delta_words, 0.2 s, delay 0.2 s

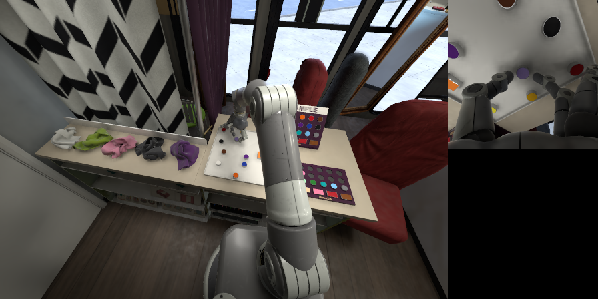R 79 731 686, -1 100 1, -60 -2 80, 38, tips 0 -32 176, 30 122 160, 0 30 178, -30 124 157. Base. Camera 771, 0 78 62, 100 0 0

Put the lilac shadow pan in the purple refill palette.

R down 10 tipaway 0 open 1t500499500i500503497m500500500r500500500 B500500500
